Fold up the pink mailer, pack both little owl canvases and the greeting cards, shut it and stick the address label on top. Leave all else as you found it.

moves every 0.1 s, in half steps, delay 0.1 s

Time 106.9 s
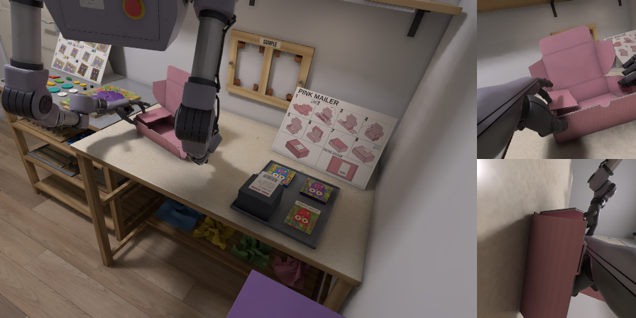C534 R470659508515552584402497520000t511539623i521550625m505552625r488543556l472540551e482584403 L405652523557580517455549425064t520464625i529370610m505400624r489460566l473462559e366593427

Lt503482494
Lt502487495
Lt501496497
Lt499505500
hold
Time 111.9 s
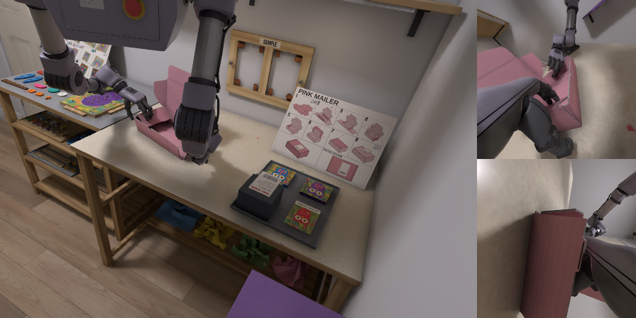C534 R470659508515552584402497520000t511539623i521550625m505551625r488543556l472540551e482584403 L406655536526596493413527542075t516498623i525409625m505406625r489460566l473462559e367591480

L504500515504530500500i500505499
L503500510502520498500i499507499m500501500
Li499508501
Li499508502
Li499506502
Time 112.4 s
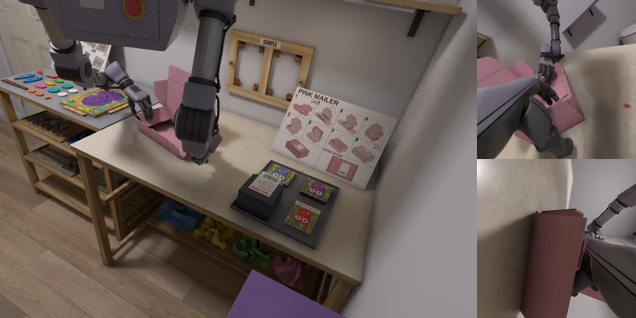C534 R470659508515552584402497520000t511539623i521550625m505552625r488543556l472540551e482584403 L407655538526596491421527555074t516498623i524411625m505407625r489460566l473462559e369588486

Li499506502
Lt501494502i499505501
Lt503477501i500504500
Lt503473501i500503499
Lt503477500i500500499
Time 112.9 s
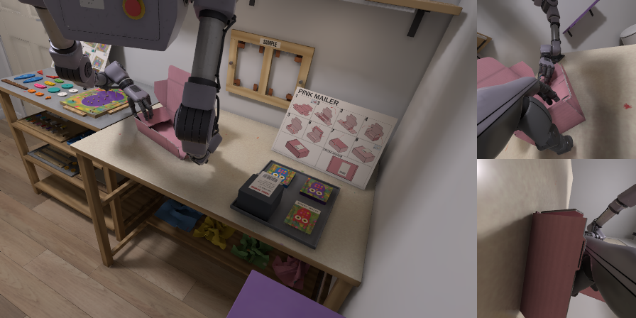C534 R470659508515552584402497520000t511539623i521550625m505551625r488543556l472540551e482584403 L407654538526596491421527555060t518484624i524411626m505407625r489460566l473462559e369588486

Lt502484500i500499498
Lt501491500
Lt501496500i500501499
Li500503501
Li499506502
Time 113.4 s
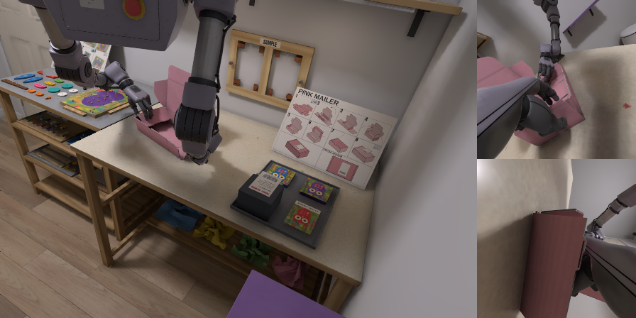C534 R470659508515552584402497520000t511539623i521550625m505551625r488543556l472540551e482584403 L406655538526596491421526555041t520464624i525409624m505407625r489460566l473462559e369588486

hold
Li499506502
Li499506502
Li499506501
hold
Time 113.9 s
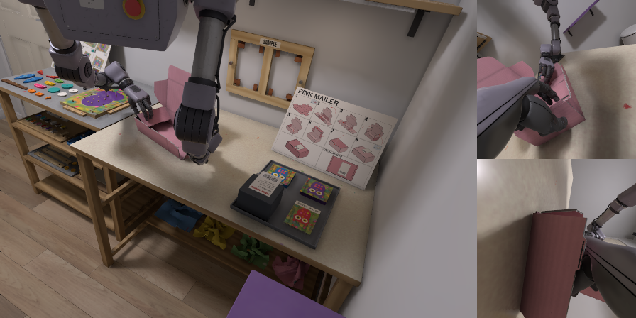C534 R470659508515552584402497520000t511539623i521550625m505552625r488543556l472540551e482584403 L406654538526596491421527555040t521464624i524412627m505407625r489460566l473462559e369588486

L500502500502500502500i500502499
Rt509535481 L505500505509504509500i500498498
L511500509516506516500i501495498
L514502504520504521500i500498498
L511504495523502523500i500502499
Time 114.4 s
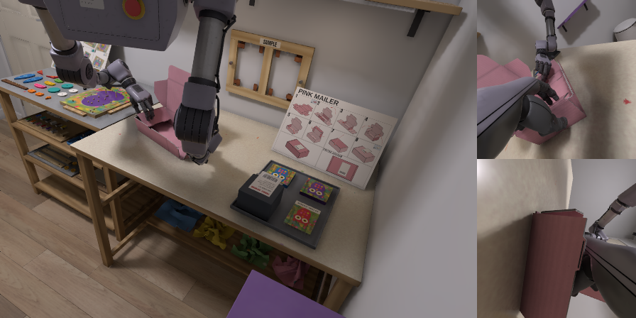C534 R470659508515552584402497520000t511539623i521550625m505551625r488543556l472540551e482584403 L408654539516599499420514559042t521464624i525406624m505407624r489460566l473462559e372590483

L511506489526500521500i499507501
L509508489528500522500i499507502
L505510491526500517500
L501514492525500511500i499506502
R500506500 L497520496520502501500
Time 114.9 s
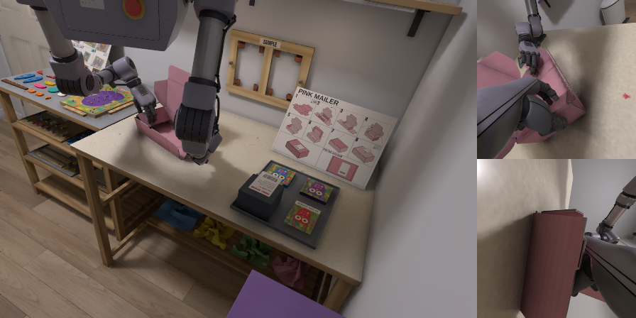C534 R470659508515552584402497520000t511539623i521550625m505552625r488543556l472540551e482584403 L410655538502598521420489559042t520464625i525407625m505407624r489460566l473462559e376594469

L494526497517502492500t500497499i499507502
L492528499512502483500t501493497i499509502
R500506498 L490530499508502481500i499512501
L492526501505500489500t501491497i499515501
L494524499t502489496
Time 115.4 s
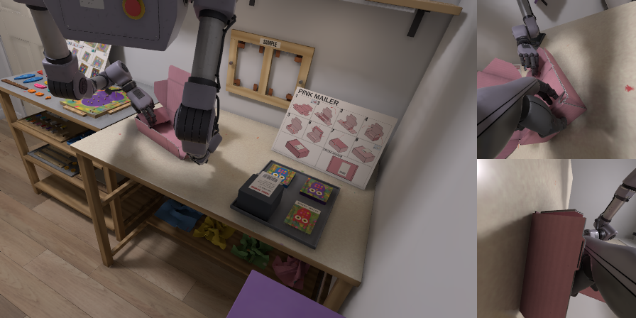C534 R470659508515552584402497520000t511539623i521550625m505551625r488543556l472540551e482584403 L410657538517595527420497560043t520463624i525404625m505406624r489460566l473462559e372595466

Lt502488495
hold
Lt495503500i499506501m500504501
L496520498502500500500t495502500i499508502m500505501r500500499l500500499
L496522498499500496500r500500498
L496518500497498494500i499508501l500500498
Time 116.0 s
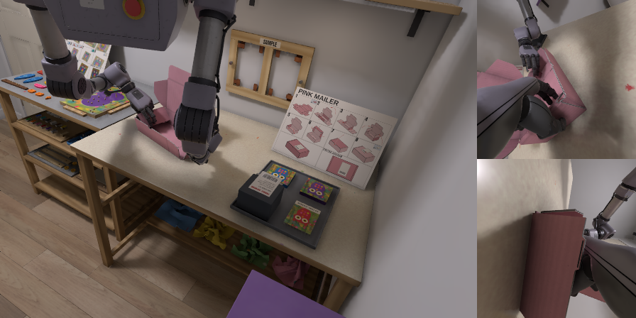C534 R470659508515552584402497520000t511539623i521550625m505552625r488543556l472540551e482584403 L410658537521594526420501560046t516466623i525403625m505406625r489460565l473462559e371595468

L496518500497498492500r500500498
L496516498497500492500
L496516500497500492500t501497499m500503500
L496516498495498489500i500506501m500502500
L494516497493498489500t500497499m500502500
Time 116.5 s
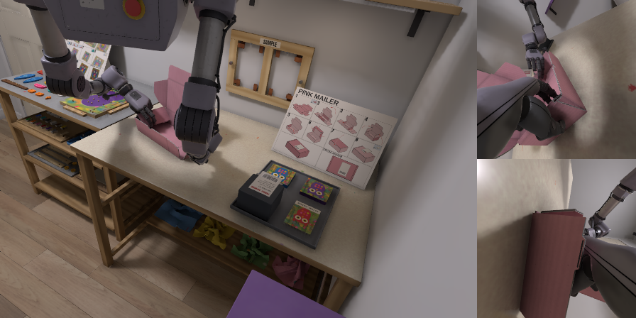C534 R470659508515552584402497520000t511539623i521550625m505552625r488543556l472540551e482584403 L411659537532592522421514560045t515468623i525406625m505409625r489459562l473462557e369594470

L494516497493498489500
L494518497493498489500
L494518497493500491500
Lt501494499i500505501m500502500
Lt501493499i500505501r500502500
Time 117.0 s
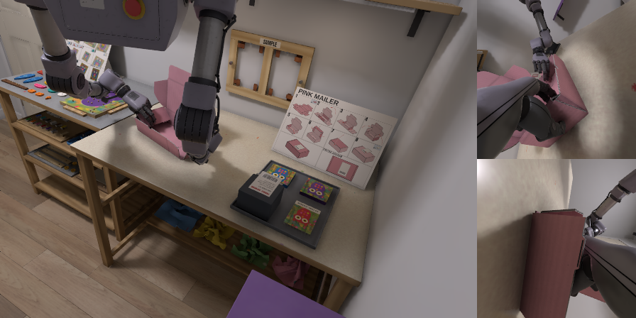C534 R470659508515552584402497520000t511539623i521550625m505552625r488543556l472540551e482584403 L411659537540590519422522559045t515469624i525407625m505410625r488458562l473462557e368593473

Li500505501l500499499
L497516496t501492498i500506500m500502500
Lt501491497r500501499
Li500507500m500503500l500500499
Lt501489497
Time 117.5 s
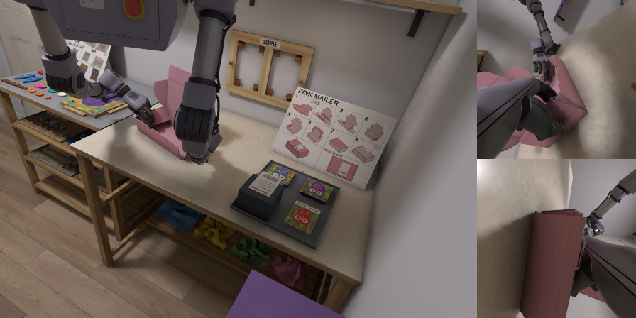C534 R470659508515552584402497520000t511539623i521550625m505552625r488543556l472540551e482584403 L411659537539590519422522559043t515468623i525408625m505412625r488457562l473461556e368593473

L497516496t502489497i499507500m500507500
Li499515500m500511500
hold
hold
hold
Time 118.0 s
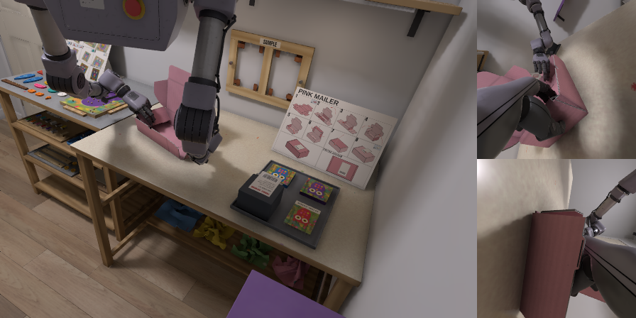C534 R470659508515552584402497520000t511539623i521550625m505552625r488543556l472540551e482584403 L411659537540590518422522559040t515468624i524412625m505415626r488457561l473462555e368593473

hold
hold
hold
hold
hold
Li499513500m500512499
hold
hold
Lm500511499
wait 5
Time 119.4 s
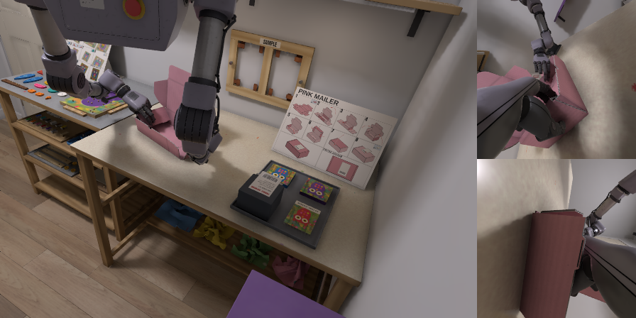C534 R470659508515552584402497520000t511539623i521550625m505552625r488543556l472540551e482584403 L411659537540590518423523559039t515469624i524413626m505416627r488457561l473462555e368593473

L495522495
L497528496
L497532496
R500506498 L497536494500498504500
L499538492504498513500
R500506498 L499538490509498521500
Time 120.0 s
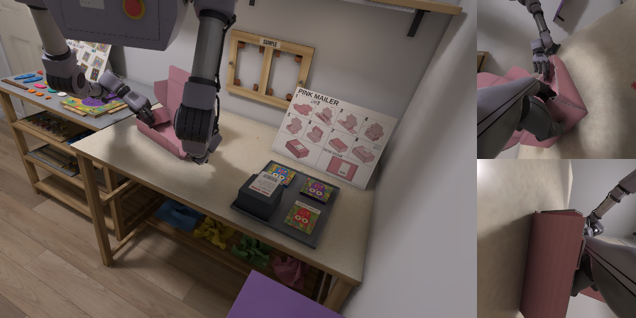C534 R470659508515552584402497520000t511539623i521550625m505551625r488543556l472540551e482584403 L411659537538590521422519560038t515468624i524414626m505416627r488457559l473462555e369593472

L501538490513496524500
L501540490515496526500
L501540490517498528500
L499542492517498528500
L495544493513498524500
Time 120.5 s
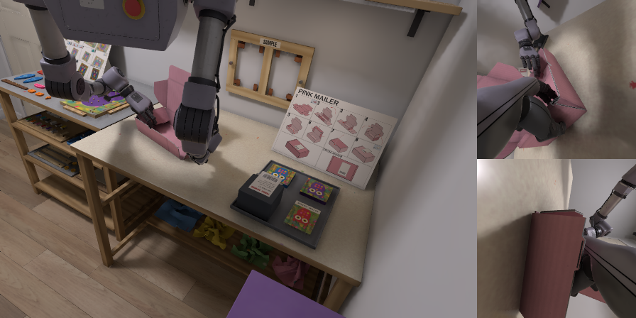C534 R470659508515552584402497520000t511539623i521550625m505551625r488543556l472540551e482584403 L412660537523592532420499560044t515471624i524410625m505414626r488458558l473462555e372595464

L493542495508498519500
hold
L490530499498500504500
L488522500487500490500
L486518500480500479500i499508500
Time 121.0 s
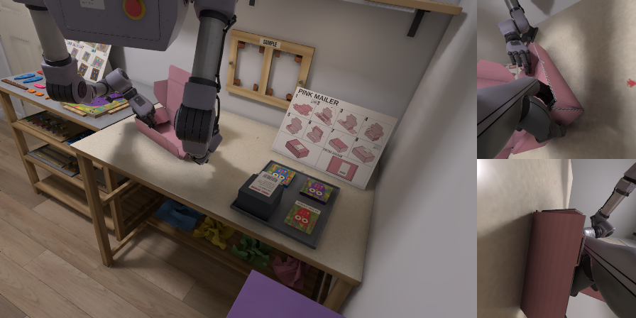C534 R470659508515552584402497519000t511539623i521550625m505552626r488543556l472540551e482584403 L412662536518592535420493560041t514475625i524418626m505419627r488457556l473462555e373596463

L483518504475500473500
L481518506473498472500
L484522502478498479500
Rt508535482i498481491m500483490 L488526499
L488530497
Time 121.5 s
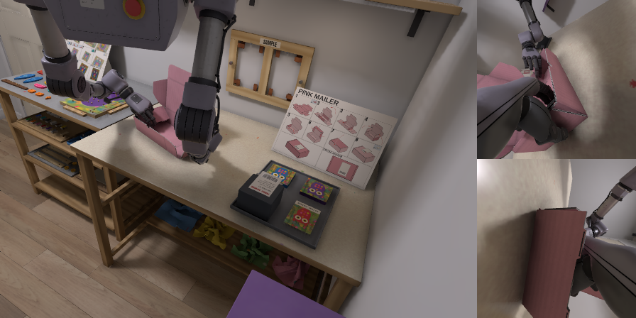C534 R469659509514552584402497519000t511539623i521550626m505553626r488543556l472540551e482584403 L412661537530592526421509560048t513481625i524417626m505418628r488457557l473462555e370594469

hold
L488532497
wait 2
L488528497t502491498i500501499m500508497r500503509l500501504
L488522497485498488500t503477494i499508499m500515495r500503507l500501502
L488518497t505464488i499515498m500521493r500502505l500500499
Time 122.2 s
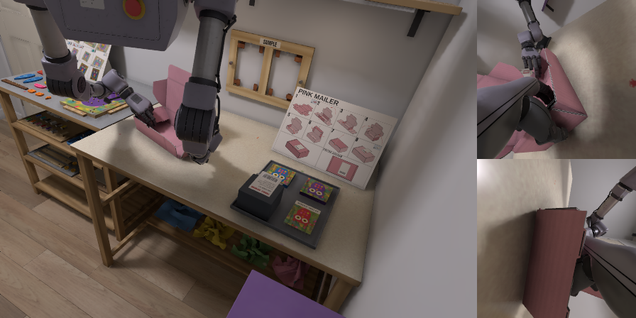C534 R469659509514552584402497519000t511539623i521551626m505553626r488543556l472540551e482584403 L412661537530592526421509560049t513481625i524416626m505418627r488458557l473462557e370594469

L486514498487498488500t505459485i499518498m500524492r500501502
L488510499487498488500r500500501l500500498
L488504499r500501500l500500498
L488500499488498486500t506459485r500501500l500499498
Rt509534482i498480490m500481489 L488496499
